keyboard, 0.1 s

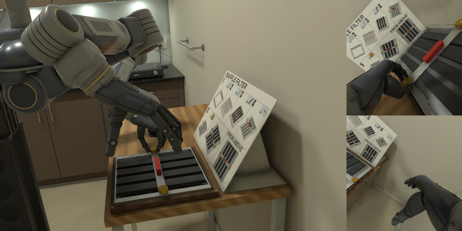R -73 233 491, 0 100 0, 99 0 17, 96, tips 15 -12 123, 21 106 124, 4 106 125, -13 107 122, -28 104 102. L -105 462 954, 7 100 0, -99 7 11, 18, tips 21 -30 124, 23 -64 125, 6 -62 125, -10 -40 61, -21 -40 55. Base. Camera 1370, -2 34 94, 100 7 0

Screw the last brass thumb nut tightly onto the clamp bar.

L> x15 thumb 0 -1 -1
